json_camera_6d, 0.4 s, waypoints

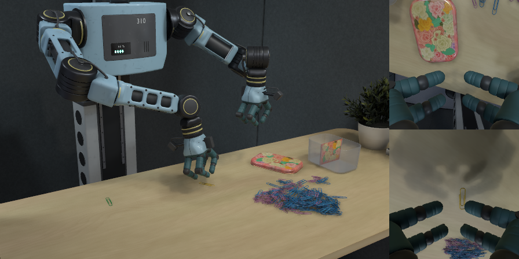R 32 144 1248, 26 95 18, 43 -28 86, 25, tips 19 -21 108, 19 20 108, -19 16 108, -19 -16 108. L 190 -12 1376, 0 95 32, -63 25 -74, 22, tips 19 20 109, 19 -19 109, -19 -19 109, -19 19 109. Camera 554, 1 -95 -32
{"right": {"position": [0.032, 0.144, 1.248], "rotation": [-0.864, 0.139, 0.484, 0.434, -0.281, 0.856], "gripper": 0.025, "thumb": [0.019, -0.021, 0.108], "index": [0.019, 0.020, 0.108], "middle": [-0.019, 0.016, 0.108], "ring": [-0.019, -0.016, 0.108]}, "left": {"position": [0.190, -0.012, 1.376], "rotation": [0.779, 0.203, -0.593, -0.626, 0.246, -0.740], "gripper": 0.022, "thumb": [0.019, 0.020, 0.109], "index": [0.019, -0.019, 0.109], "middle": [-0.019, -0.019, 0.109], "ring": [-0.019, 0.019, 0.109]}}

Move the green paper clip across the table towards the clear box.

{"right": {"position": [-0.065, 0.136, 1.206], "rotation": [-0.750, -0.033, 0.660, 0.648, -0.239, 0.724], "gripper": 0.020, "thumb": [0.019, -0.019, 0.107], "index": [0.019, 0.016, 0.106], "middle": [-0.019, 0.015, 0.107], "ring": [-0.019, -0.015, 0.107]}, "left": {"position": [0.136, 0.022, 1.328], "rotation": [0.834, 0.178, -0.522, -0.552, 0.259, -0.793], "gripper": 0.022, "thumb": [0.019, 0.020, 0.109], "index": [0.019, -0.020, 0.109], "middle": [-0.019, -0.020, 0.109], "ring": [-0.019, 0.020, 0.109]}}
